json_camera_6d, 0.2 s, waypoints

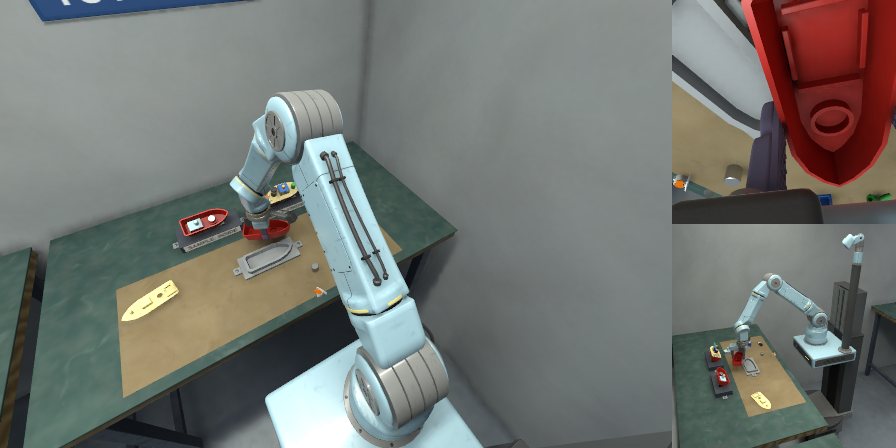R -215 32 842, 0 67 74, -13 -74 66, 56. Base. Camera 714, 0 -67 -74
{"arm": {"position": [-0.215, 0.032, 0.842], "rotation": [-0.992, 0.094, -0.085, -0.127, -0.737, 0.663], "gripper": 0.056}, "base": [0.000, 0.000, 0.000]}

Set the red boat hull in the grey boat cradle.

{"arm": {"position": [-0.196, 0.035, 0.849], "rotation": [-0.918, 0.293, -0.266, -0.395, -0.683, 0.614], "gripper": 0.047}, "base": [0.000, 0.000, 0.000]}
